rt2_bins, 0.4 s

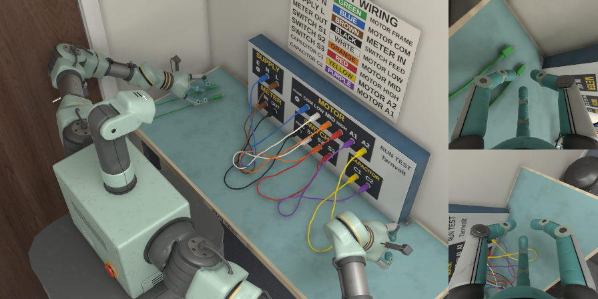R 485 -370 201, 64 -6 -77, -76 6 -64, 29, tips 0 -23 146, 20 12 146, -20 11 146. L 582 478 48, 79 -24 -57, 54 -17 82, 29, tips 0 23 147, 19 -11 146, -20 -11 147. Base. Camera -261 -752 1411, 40 54 -75, 78 -62 -3

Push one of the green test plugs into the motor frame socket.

0 128 128 128 128 128 128 202 128 128 128 128 128 128 128 128 128 146 121 108 126 128 128 202 128 128 128 128 128 128 128 128 128 128 128 128
